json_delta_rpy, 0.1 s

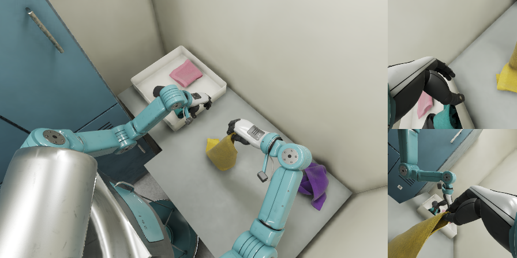R 515 -1 1069, -3 50 -86, -6 86 51, 0, tips 20 36 125, 21 51 126, 7 47 126. L 540 194 933, 0 0 -100, -100 0 0, 52, tips 15 -13 124, 21 -80 125, 4 -81 125. Base. Camera 258 -181 1744, 23 37 -90, 76 -64 -7

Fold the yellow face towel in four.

{"right": {"position": {"x": -4.6, "y": -2.1, "z": -6.2}, "rotation": {"roll": -0.9, "pitch": 0.0, "yaw": 0.6}}, "left": {"grip": 0.55}}
